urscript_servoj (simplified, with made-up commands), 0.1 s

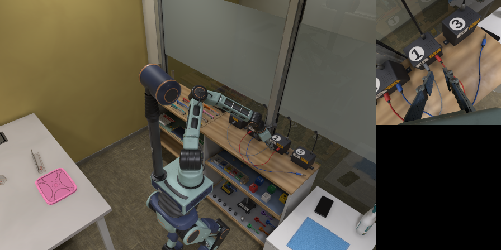R joints -44 57 -76 114 -93 -44 -49, 591 -131 92, 45 -20 -87, -42 -91 -1, 31. Torso joints 258. Base. Camera -691 -746 1351, 53 56 -63, 72 -69 -1
servoj([-0.7736, 0.9934, -1.3287, 1.9851, -1.6190, -0.7705, -0.8478])
rq_move(198)
set_torso([0.258])
set_base([0.000, 0.000, 0.0000])

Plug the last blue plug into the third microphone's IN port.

servoj([-0.6798, 1.0344, -1.3433, 1.9403, -1.6435, -0.7850, -0.7445])
